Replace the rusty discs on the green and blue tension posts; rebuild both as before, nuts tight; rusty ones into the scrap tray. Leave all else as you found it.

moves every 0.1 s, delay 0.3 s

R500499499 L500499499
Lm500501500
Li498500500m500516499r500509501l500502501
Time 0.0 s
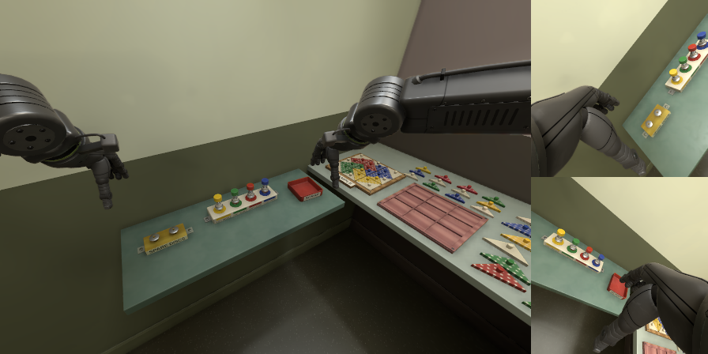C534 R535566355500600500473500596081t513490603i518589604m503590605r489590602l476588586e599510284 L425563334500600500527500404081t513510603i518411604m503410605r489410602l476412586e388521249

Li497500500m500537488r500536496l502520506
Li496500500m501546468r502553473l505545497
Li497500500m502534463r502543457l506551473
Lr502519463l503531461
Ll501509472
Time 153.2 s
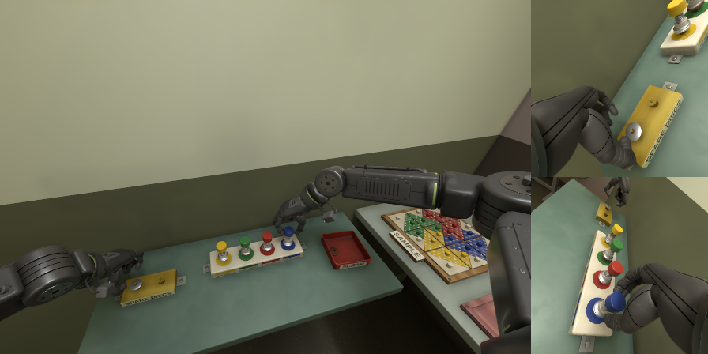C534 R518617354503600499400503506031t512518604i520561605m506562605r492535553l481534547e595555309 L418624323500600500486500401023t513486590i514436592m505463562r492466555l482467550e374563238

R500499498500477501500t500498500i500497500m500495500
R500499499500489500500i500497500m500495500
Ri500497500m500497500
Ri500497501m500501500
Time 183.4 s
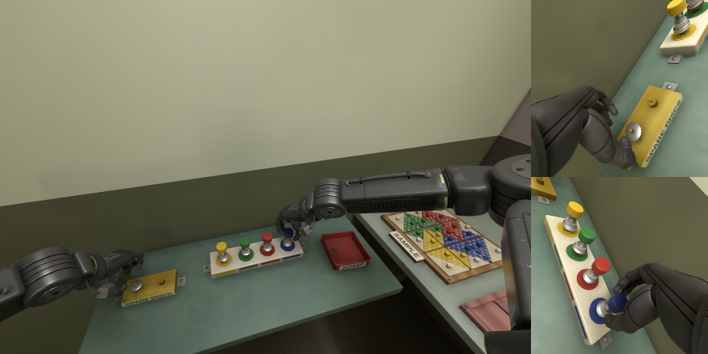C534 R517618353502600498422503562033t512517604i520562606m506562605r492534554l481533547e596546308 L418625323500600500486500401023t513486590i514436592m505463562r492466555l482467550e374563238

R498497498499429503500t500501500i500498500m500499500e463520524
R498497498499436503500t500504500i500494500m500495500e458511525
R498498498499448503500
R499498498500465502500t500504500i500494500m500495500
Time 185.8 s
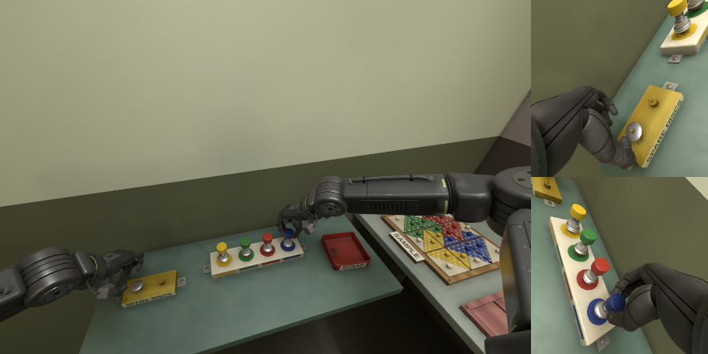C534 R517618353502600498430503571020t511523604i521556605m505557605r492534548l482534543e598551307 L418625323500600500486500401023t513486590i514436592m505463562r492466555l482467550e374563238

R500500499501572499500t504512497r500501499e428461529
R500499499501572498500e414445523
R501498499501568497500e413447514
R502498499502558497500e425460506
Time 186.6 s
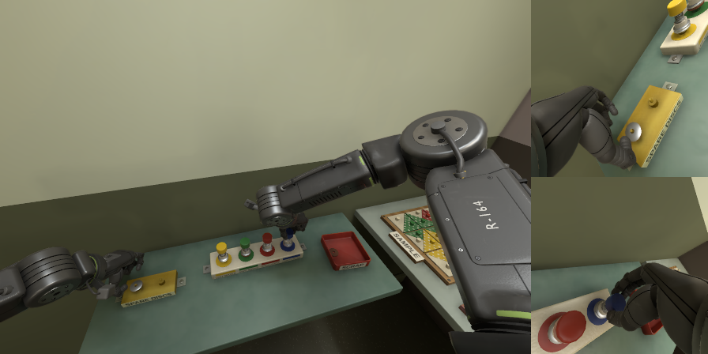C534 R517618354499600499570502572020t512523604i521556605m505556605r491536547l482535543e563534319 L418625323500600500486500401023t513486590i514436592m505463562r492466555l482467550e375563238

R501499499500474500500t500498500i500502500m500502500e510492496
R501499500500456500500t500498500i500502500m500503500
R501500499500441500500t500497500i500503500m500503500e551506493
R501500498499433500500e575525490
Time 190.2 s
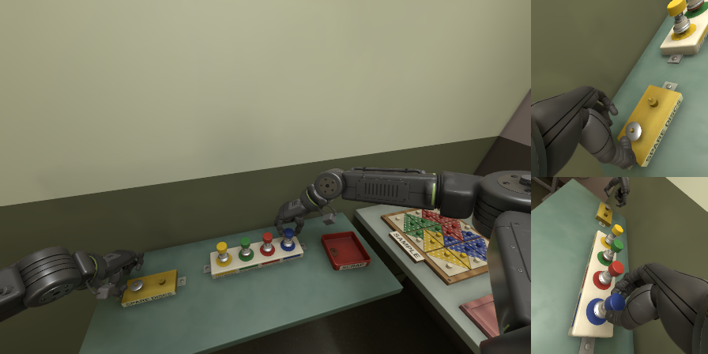C534 R517618354502600500403502524020t513523605i521556606m505556605r492534548l482534544e596552309 L418625323500600500486500401023t513486590i514436592m505463562r492466555l482467550e374563238

R500499500502558501500
R500499500502559501500t504515496m500491497r499501499
R500499500502558500500e466500522
R500499500501558499500e456488525
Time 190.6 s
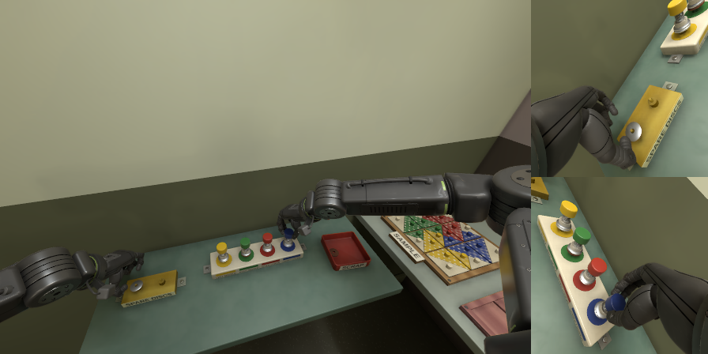C534 R517618353501600498436502577020t511523604i520555606m505556605r492535548l482535543e597550307 L418625323500600500486500401023t513486590i514436592m505463562r492466555l482467550e374563238

R500499499501558499500e448475525
R500499499501558499500e435462523
R500499499501558498500e427452517
R501499499501558498500e424454511
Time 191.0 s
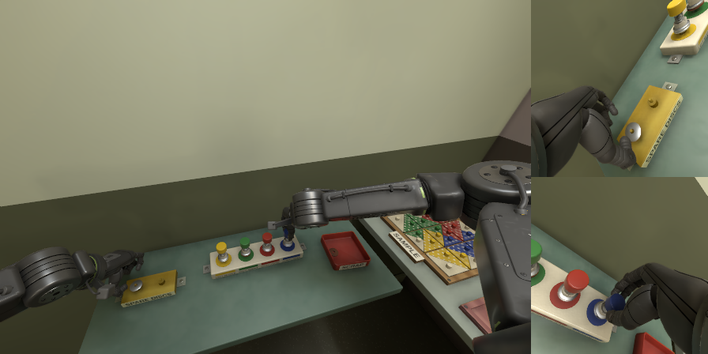C534 R517618354499600499496501600020t512523605i520555606m505556605r491536547l482535543e589550313 L418625323500600500486500401023t513486590i514436592m505463562r492466555l482467550e374563238

R501498499500551498500e434462504
R501498499500541498500e448476501
R501498499500526498500
hold
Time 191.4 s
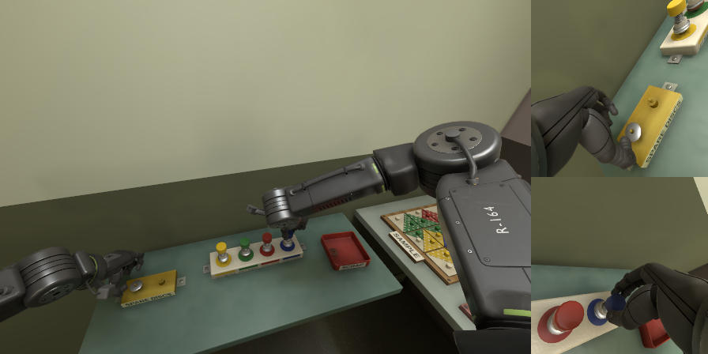C534 R517618354498600499557501582020t512523605i520555606m505556605r491536547l482535543e568537319 L418625323500600500486500401023t513486590i514436592m505463562r492466555l482467550e374563238

Rt505515495r500501500
hold
R501499499500501500500
hold
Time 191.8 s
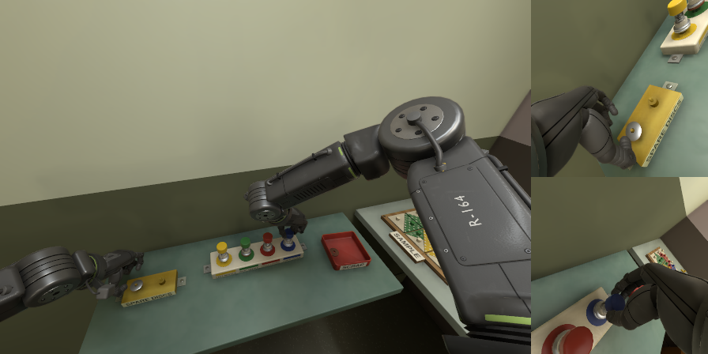C534 R517618354500600500583500556020t512523605i520555606m505556605r491536547l482535543e556531319 L418625322500600500486500401023t513486590i514436592m505463562r492466555l482467550e375563238

hold
R500499499500497500500t502509498i499495498m500495498e497496499
R500499499500493500500t500501500i500499500m500499500e497493498
R500499499500487500500t500499500i500501500m500501500
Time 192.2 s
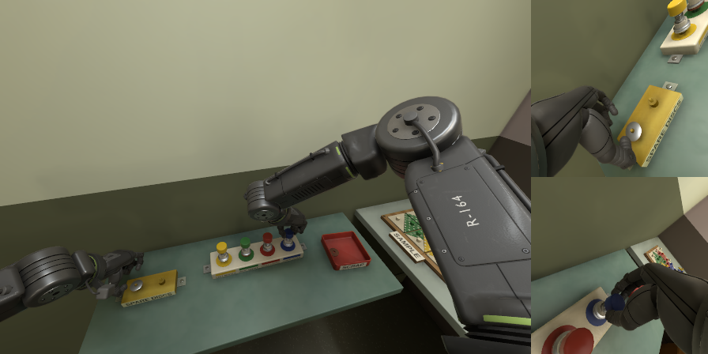C534 R517618354500600500584500555020t513522604i520555606m505556605r491536547l482535543e555531319 L418625322500600500486500401023t513486590i514436592m505463562r492466555l482467550e374563238

R500499499500479500500t500499500i500502500m500502500
R501499500500463500500t500498500i500502500m500502500e520491494
R501500499499447500500t500497500i500502500m500502500e542500493
R501500498499435500500t500495500i500505500m500504500r500500501l500499502e565519492
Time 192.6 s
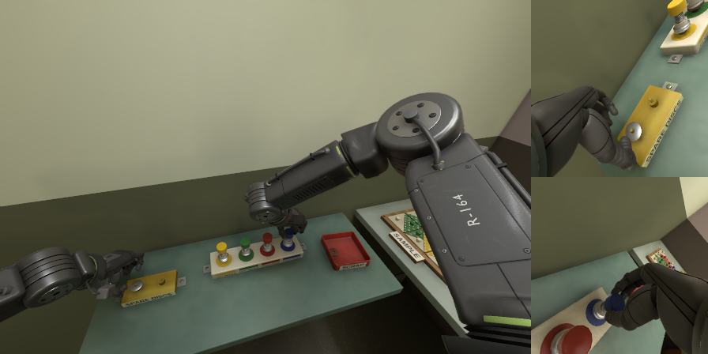C534 R517618354500600500580500560023t513521605i521557606m505557606r491536547l482535543e555529319 L418625322500600500486500401023t513486590i514436592m505463562r492466555l482467550e374563238

R501500498500430501500i499504500r500498505l500498504e584537487
R501499499500428502500t500499500r500499503l500499503e585548481
R502499499501428502500r500499505e577550475
R503498500501430501500r500499504l501500501e562545474
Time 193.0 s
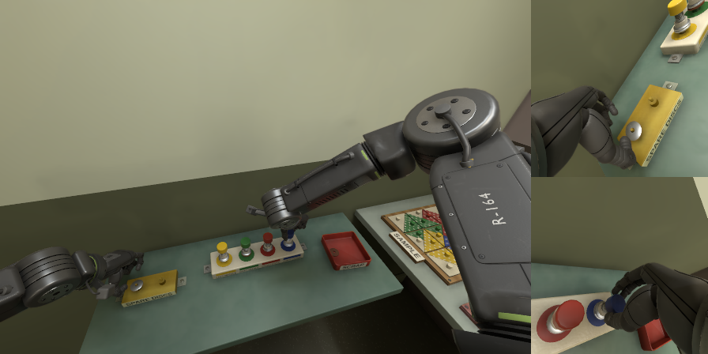C534 R517618354501600499540501592029t513518605i521560606m505560606r491536547l482535543e567529317 L418625323500600500486500401023t513486590i514436592m505463562r492466555l482467550e375563238

R504498500502432501500r500499504
R503498501502437502500r500500502l500500501
R502498502502441503500r500500501l500500501e510512494
R500498503501444503500l500500501
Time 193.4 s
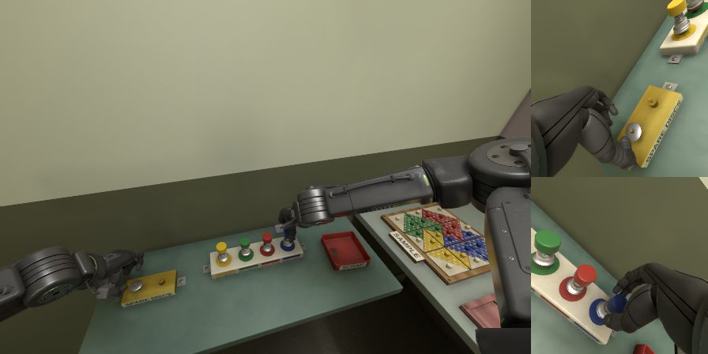C534 R516618353501600497461503592033t513517605i520562606m505562606r491534553l482533546e591544311 L418625323500600500486500401023t513486590i514436592m505463562r492466555l482467550e374563238

R500498503500441502500l500500501
R499498501500436503500l500500501
R498497499500431503500l500500501
R498497498499430504500t500503500i500496500m500496500l501500502
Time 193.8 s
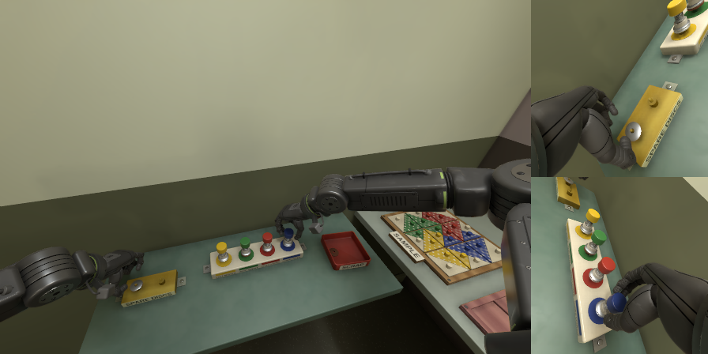C534 R517618354503600499411503545033t513517605i520562606m505562606r492534555l482533548e597548308 L418625323500600500486500401023t513486590i514436592m505463562r492466555l482467550e374563238

R498498498499439503500t500505500i500493500m500494500
R499498498499452502500t500505500m500494500e464508519
R499499498500470501500t500505500i500493500m500494500
Rt499500500i500498500m500494500
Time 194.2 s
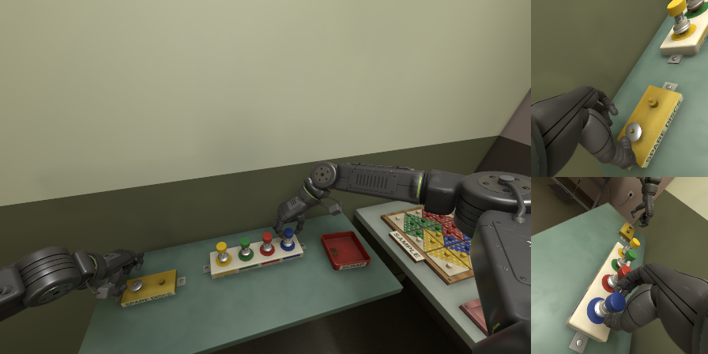C534 R517618354502600500403502474031t513517605i520562606m505562606r492534555l482533549e590557313 L418625323500600500486500401023t513486590i514436592m505463562r492466555l482467550e374563238

Rt500504499i500496499m500498499
Rt500511497i499494498m500496497r500500499l500500498
Rt500515496i499493498m500495497r500500497
R501499499i499493498
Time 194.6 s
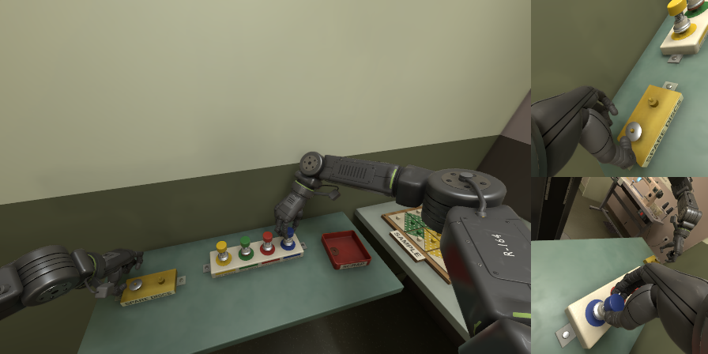C534 R517617354500600500423500436023t513520605i520556606m505555606r492534555l482533550e581558317 L418624322500600500486500401023t513486590i514436592m505463562r492466555l482467550e374562238

R501499499500505500500t500515496i499492498m500493498r500500498l501500498
R501499499500514500500r500500498
R501499499500527500500r500500498l501500498
R501499499500540500500t501515496i498491497m500493497r500500498l500500498
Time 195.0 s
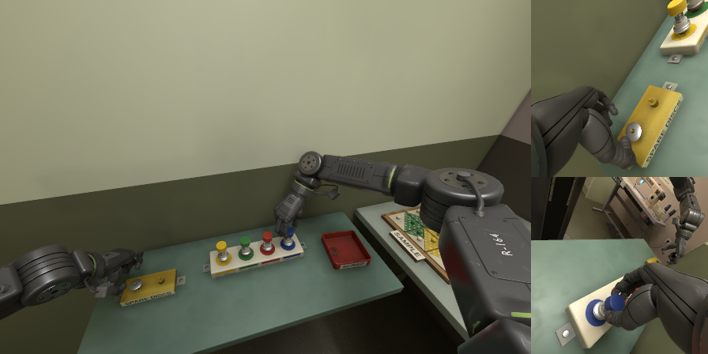C534 R517617354500600500424500435021t513522604i520555606m505555605r492534553l482533548e581558317 L418624322500600500486500401023t513486590i514436592m505463562r492466555l482467550e374562238

R501499499500549500500t502516496m499492497r500500498l500500498e532490481 Le500500501
R500499500501555500500t504516496r500500498l500500498
R501499500501557500500r500501498
R501499500501558501500
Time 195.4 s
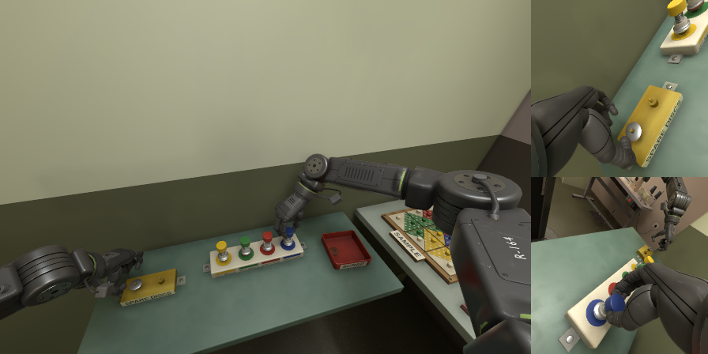C534 R517617354501600500410501456021t511522604i521555606m506555606r492534551l483533546e587557315 L418624322500600500486500401023t513486590i514436592m505463562r492466555l482467550e374562238

R501499499501557501500
R500499499500556502500e507485493
R500499499501555502500t507515496i498490497m500490496r500501499l500501499
R500499498501556501500
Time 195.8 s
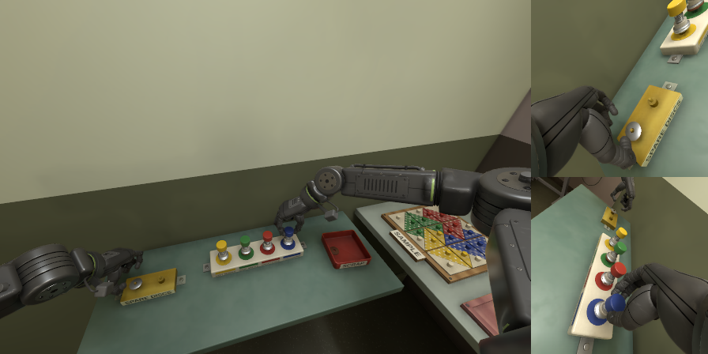C534 R517617354502600500402502517020t511523604i521555606m505556606r492534548l482533544e596551309 L418623323500600500486500401023t513486590i514436592m505463562r492466555l482467550e374562238

R500498499502558501500t512515496
R500498500502559500500
R501498501502559500500e471499520
R501498501502559500500e463492523
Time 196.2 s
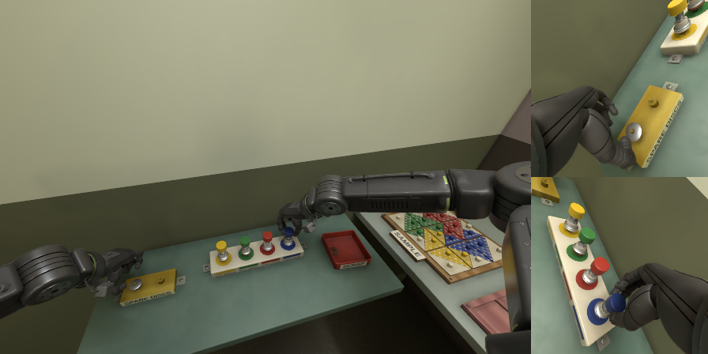C534 R517617353501600498430502571020t508523604i521555605m505556606r492535548l482534543e597548307 L418624323500600500486500401023t513486590i514436592m505463562r492466555l482467550e374562238

R503498501502554499500t505514496i498493498m499487495r499501499l500501500e458483522
R505498500502542499500t501511497e462482517
R507498499502531499500t497507498e468483512
R506499498501524499500m499486494e475483508
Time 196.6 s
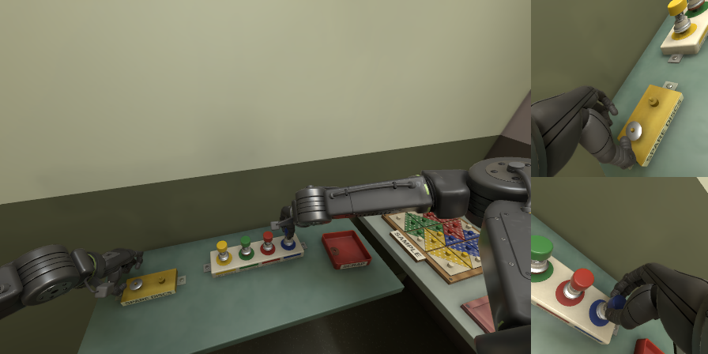C534 R516617353500600498488502599016t517526604i520552605m506558606r492535547l482534543e590549312 L418624323500600500486500401023t513486590i514436592m505463562r492466555l482467550e375562238

R506499498500521499500t496509497i499496499e474485507
R502499498500494500500m500486495e504506499
R502499498500488500500t497510497i499497499m500488495
hold
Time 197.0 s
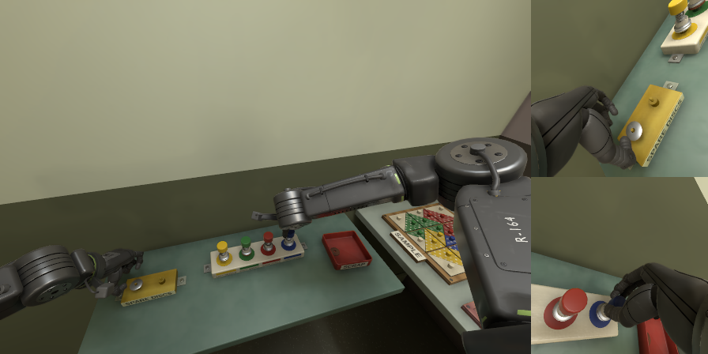C534 R516617354499600500528500596015t518527604i520550605m505558606r491536547l482535543e580543317 L418624322500600500486500401023t513486590i514436592m505463562r492466555l482467550e375562237

Rt497510497m499486495
hold
R501499499500500500500
Rt495510497
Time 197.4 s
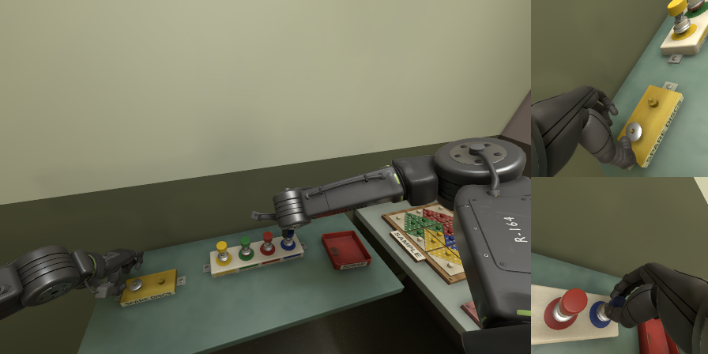C534 R516617354498600500524500597015t517526604i520550605m506557606r491536547l482535543e580544316 L418624322500600500486500401023t513486590i514436592m505463562r492466555l482467550e374562237

hold
hold
R501499499500500500500t495510497i499498500
hold
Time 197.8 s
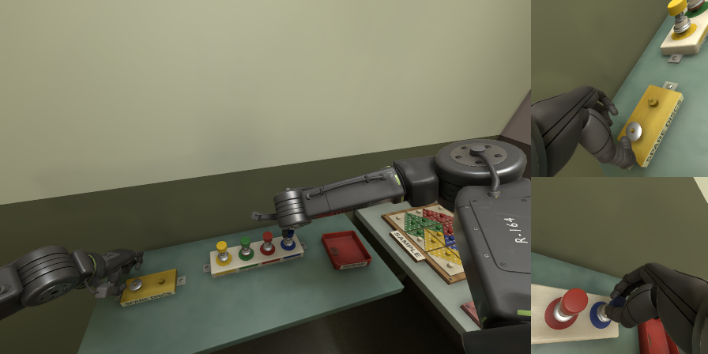C534 R515617354498600500524500597014t517526604i520550604m505557606r491536547l482535543e581545317 L418624322500600500486500401023t513486590i514436592m505463562r492466555l482467550e375562237

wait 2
R502499498500497499500t496508497i500499499m500490496
R504499498500493499500t499503499i500499500m500496499
R506499498500486498500t500499500i500501500m500501500
R507500499500481498500t500499500i500501500m500501500
R507500499500477498500t498498500i500502500m500502500
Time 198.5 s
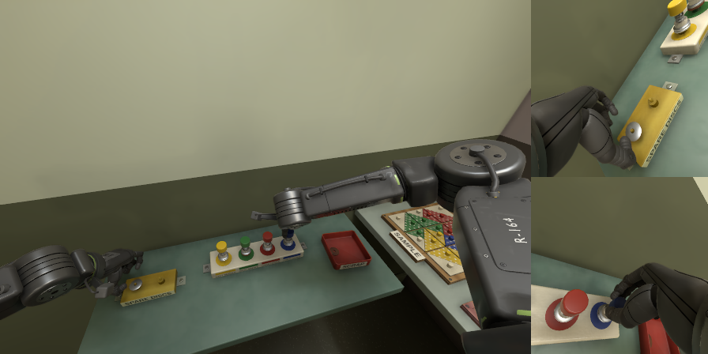C534 R515617354498600500524500597015t515526604i519550605m505557606r491536547l482535543e580545317 L418624322500600500486500401023t513486590i514436592m505463562r492466555l482467550e374562238

R506500500500476499500t495502500i500498500m500496499r501498509l501498507
R505500500500478499500t495511497i499493498m500492497r501498507l501498506e516498491
R503500500500481499500t498520494i498489497m500489496r500499503l500499502
R503500500t499523492i497488496m500490496r500500498l500500498
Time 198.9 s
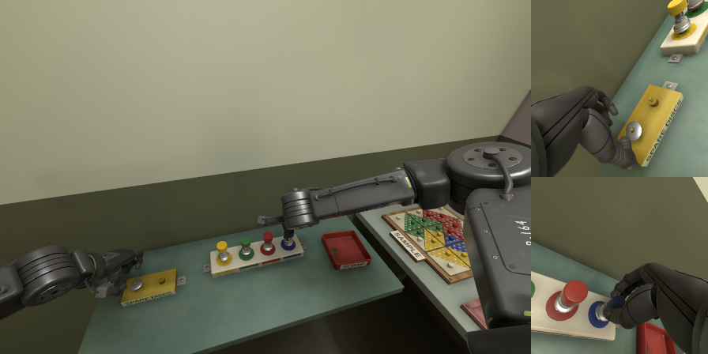C534 R516617354499600500506500600020t518523604i520553605m505559606r491536547l482535543e585545315 L418624322500600500486500401023t513486590i514436592m505463562r492466555l482467550e375562238

R503499500500493500500
R503499500500497500500i498488496r500500498l501501498
Rt497521493r500500498
hold
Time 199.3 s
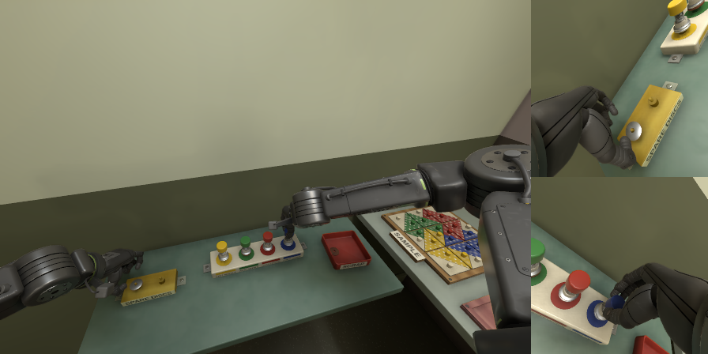C534 R517617354500600500484500599018t518524604i520553606m505556605r492534552l482533547e589545312 L418624323500600500486500401023t513486590i514436592m505463562r492466555l482467550e375562238

Rr500500498l500500498
R503500500500502499500
R503500500500505499500
R503499500500510500500r500501499l500501499
R503499500500515500500
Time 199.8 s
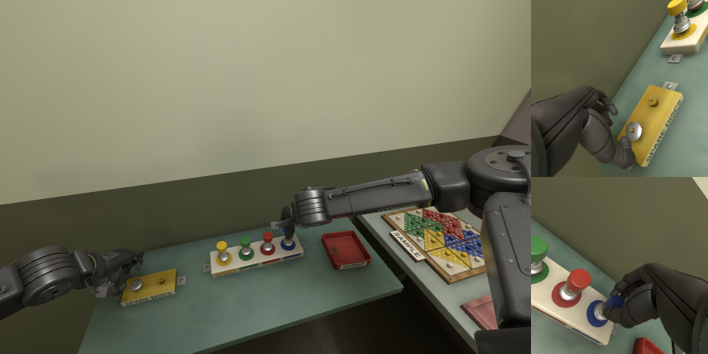C534 R517617354500600500482500598018t519524605i521553606m505556605r492534549l482534544e590545312 L418624323500600500486500401023t513486590i514436592m505463562r492466555l482467550e375562238

R503500500500520500500
R503500500500522499500
R503500500500523499500r499501499e479496510
R503500500500523499500e478489509
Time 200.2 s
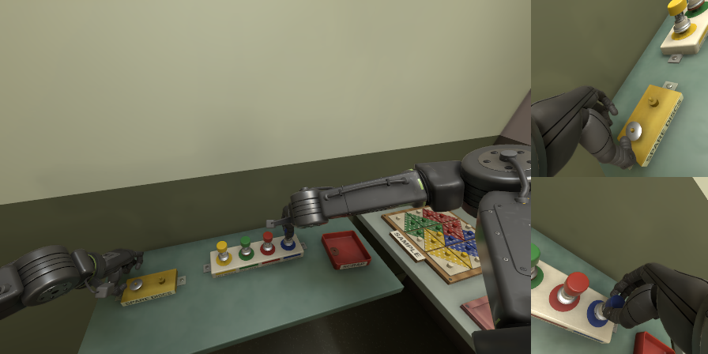C534 R517617354499600500494500600018t517524605i521553606m505556605r492535548l482535543e588545313 L418624323500600500486500401023t513486590i514436592m505463562r492466555l482467550e375562238

R504500500500523499500e473486509
R504500500500524499500t503522492e473484508
R505499500500521499500e475485506
R502500499500497500500t507522492e501503500
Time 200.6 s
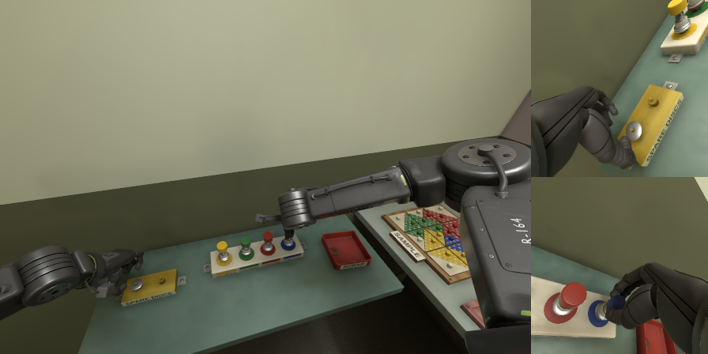C534 R517617354499600500519500598018t513524605i521552605m506557606r491536547l482535543e583544316 L418624323500600500486500401023t513486590i514436592m505463562r492466555l482467550e375562238

hold
Rt510522492m499488496
hold
hold
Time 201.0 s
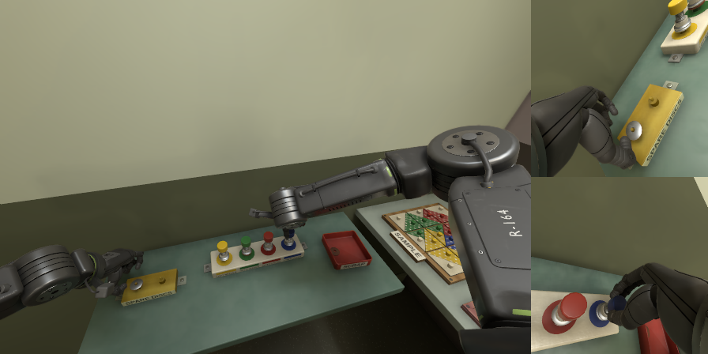C534 R517617354499600500531501595018t511524604i521551605m506558606r491536547l482535543e577540317 L418624322500600500486500401023t513486590i514436592m505463562r492466555l482467550e375562238

R501499499500500500500
Rt503518493i497489496m499487496
hold
R502499498t493511496i498492497m499489496
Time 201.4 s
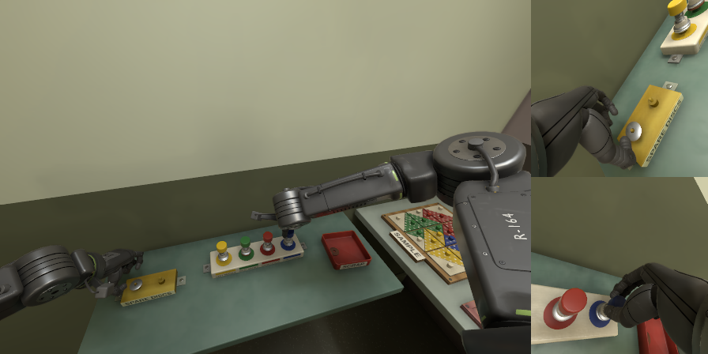C534 R516617354499600500526500597014t519528604i521550605m506558606r491536547l482535543e579542317 L418624322500600500486500401023t513486590i514436592m505463562r492466555l482467550e375562238

Rt492507497
hold
hold
Rt495506498
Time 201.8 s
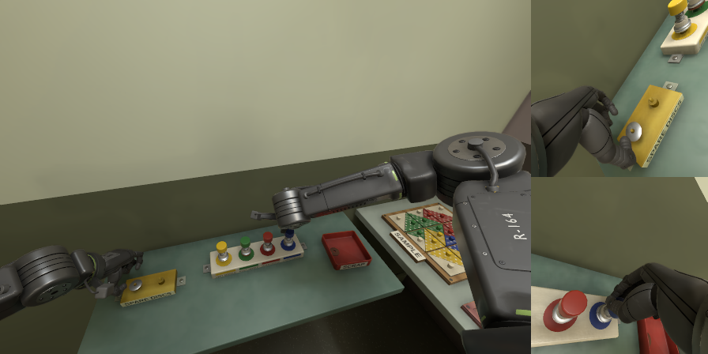C534 R516617354499600500526500597002t523537600i519549605m505556606r491536547l482535543e579542316 L418624322500600500486500401023t513486590i514436592m505463562r492466555l482467550e375562237

Rt494501500i499497499m500493497r500500501l500499501
Rt492489503i500507500m500501499r500499503
Rt490479504i501515501m500508500r500498507l501498505
Rt490476504i501515501m500508500r500499504l501499506
Rt490479501i500511500m500507499
Rt496491500i500504500m500503500r500500502l500500502
Rt499499500l500500501
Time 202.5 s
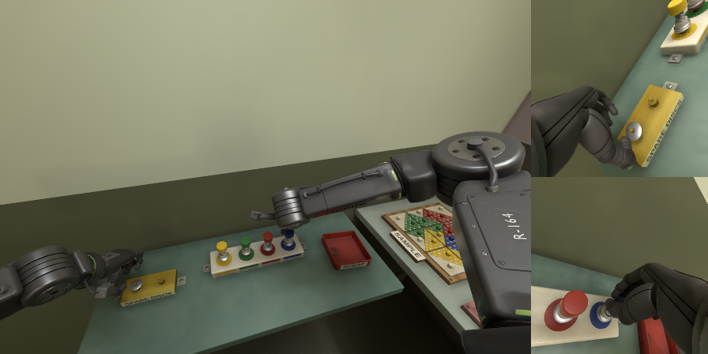C534 R516617354499600500526500597016t520529603i520555605m505560605r491534550l482534545e579542317 L418624322500600500486500401023t513486590i514436592m505463562r492466555l482467550e375562237

R500499499t501502500
R501491499t501502500r500500502
R502481499r500500501e501486496
R497475498500505500500e491477498
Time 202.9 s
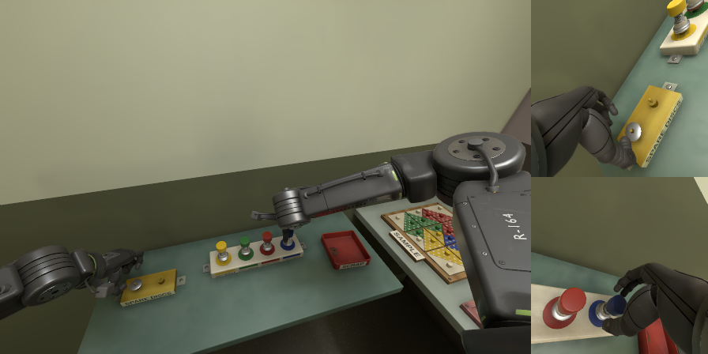C534 R516617354499600500526501597042t511511604i520566605m505566605r491534554l482533550e579542317 L418624323500600500486500401023t513486590i514436592m505463562r492466555l482467550e374562238

R491475496500512500500e477472501
R480479493500518499500e460469504
R472484492500520499500e447468504
R466489490500521499500e438471503
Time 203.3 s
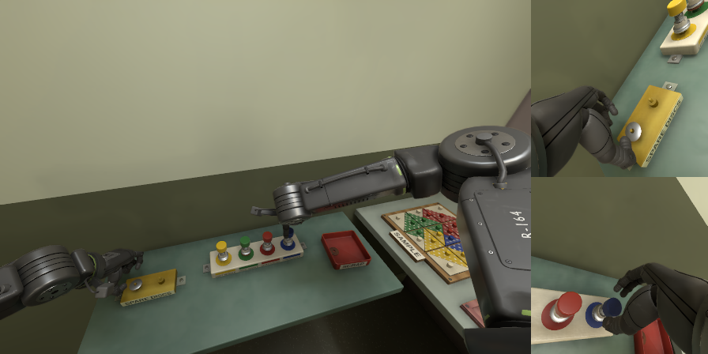C534 R516613354499600500527500596040t512513604i520565606m505566605r491534555l482533550e578538316 L418624323500600500486500401023t513486590i514436592m505463562r492466555l482467550e374562238

R464492489500521499500e434473499
R463496488500521500500e432478496
R462499488500521500500e432483492
R463503489500521500500e435491491
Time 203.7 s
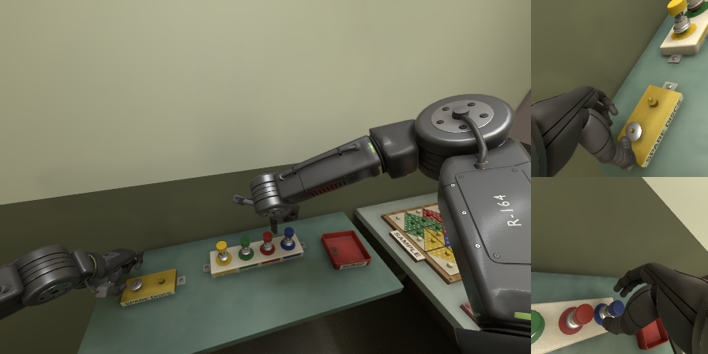C534 R508607352499600500546500589040t512513604i520565606m505566605r491534555l482533550e564528317 L418624323500600500486500401023t513486590i514436592m505463562r492466555l482467550e374562238

R465506490500521500500e439499490
R470511491500521500500e446505491
R477516492500521500500e455513494
R486521495500516500500
